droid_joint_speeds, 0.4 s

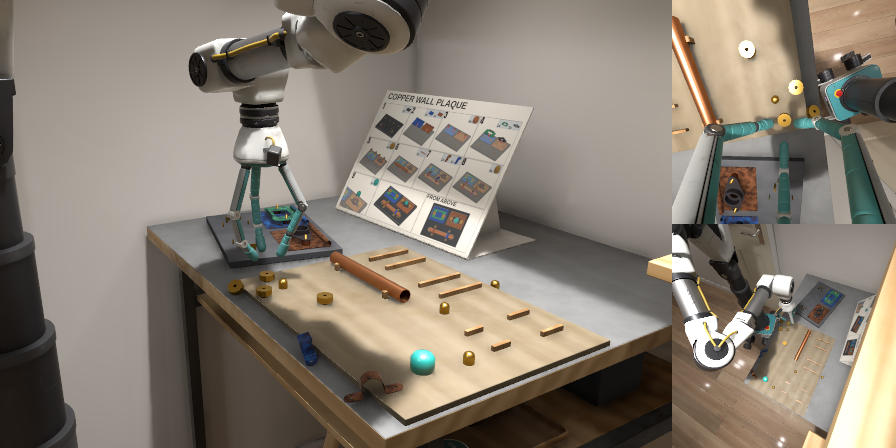R joints 61 55 -101 134 53 -78 -39, 362 -169 61, 1 0 -100, -55 83 0, 35, tips 0 -24 200, 21 12 200, -21 12 199. Torso joints 479. Base. Camera -274 -927 406, 70 66 -29, 69 -73 -1

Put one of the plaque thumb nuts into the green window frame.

[-0.02, 0.01, -0.01, -0.01, -0.03, 0.01, -0.02, 0.80, 0.000, 0.000, 0.000, 0.000, 0.000, 0.000, 0.000, 0.000, 0.000, 0.000, 0.000, 0.000, 0.000]
